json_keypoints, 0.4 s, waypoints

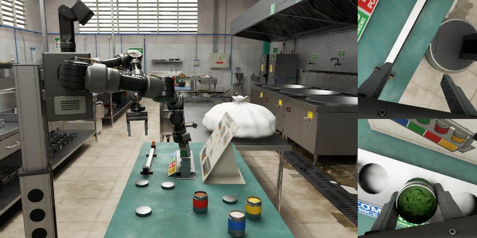R 614 32 54, 25 5 -97, 18 -98 0, 53. L 377 135 152, -2 -26 -97, -100 6 0, 80. Base. Camera 57 -1423 543, 33 92 -19, 94 -34 0
{"right": {"points": [583.9, 26.1, 169.9, 607.6, 67.9, 54.0, 620.9, -4.1, 53.9]}, "left": {"points": [379.0, 165.4, 268.3, 327.2, 137.6, 152.3, 427.0, 131.6, 152.3]}, "base": [0.0, 0.0, 0.000]}

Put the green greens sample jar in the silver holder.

{"right": {"points": [583.3, 25.4, 162.0, 608.1, 63.0, 46.3, 620.3, 0.8, 46.1]}, "left": {"points": [378.9, 165.1, 268.8, 327.2, 137.4, 152.8, 427.0, 131.0, 152.9]}, "base": [0.4, 0.0, 0.000]}
